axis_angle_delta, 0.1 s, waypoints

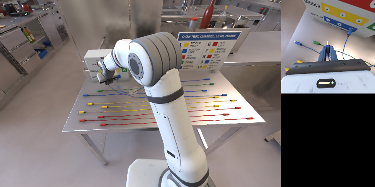R 583 408 92, 42 29 -86, 56 -83 -1, 12. Base. Head 3 46. Camera 4 154 591, 70 4 -72, 5 -100 0

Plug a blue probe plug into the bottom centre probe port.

position: 1.1 0.2 -1.0; rotation: 0.00 0.00 -1.00 10.0; gripper: 0.0
base: 0.0 0.0 0.0
